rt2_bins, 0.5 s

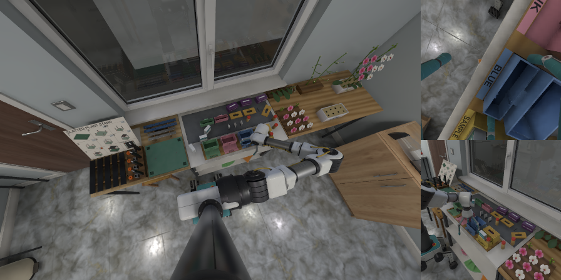R 338 -432 803, 0 0 -100, 100 7 0, 149, tips 0 -84 199, 68 39 199, -69 41 199. Base. Camera 34 -24 1930, 35 -8 -93, -22 -97 -1

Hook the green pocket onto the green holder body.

0 128 128 141 128 128 128 30 128 128 128 130 129 128 128 128 129 128 128 128
